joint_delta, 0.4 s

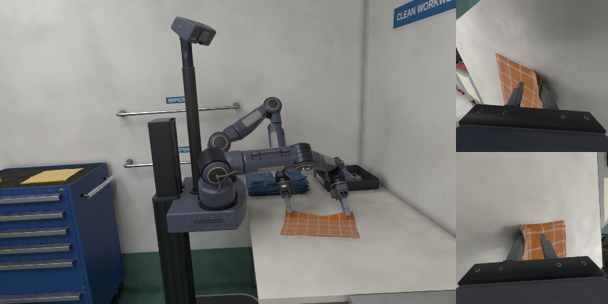R joints -11 94 38 40 -90 93 -119, 611 -42 834, 8 -57 -82, -19 -82 55, 35. L joints 10 58 15 122 -30 -4 18, 372 14 835, 8 -57 -82, 19 82 -54, 35. Torso joints 577. Base. Camera 145 -1274 1420, -3 98 -22, 100 1 -7

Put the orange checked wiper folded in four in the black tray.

R490475509511509525500500 L525448534523504539504500
